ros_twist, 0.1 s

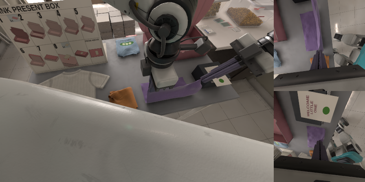R 434 -197 926, -18 50 -85, -89 -45 -8, 2. L 331 8 928, 7 -1 -100, -89 -45 -6, 2. Base. Head 15 62. Camera 132 17 1264, 45 12 -88, 26 -97 0

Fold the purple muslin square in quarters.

right_twist: {linear: {x: 0.050, y: 0.033, z: -0.054}, angular: {x: -0.29, y: 0.23, z: -0.01}}
right_gripper: {position: 0.000}
left_twist: {linear: {x: 0.050, y: 0.031, z: -0.057}, angular: {x: -0.17, y: 0.36, z: 0.00}}
left_gripper: {position: 0.000}
cmd_vel: {linear: {x: 0.000, y: 0.000}, angular: {z: 0.00}}
head: {pan: 0.00, tilt: 0.00}
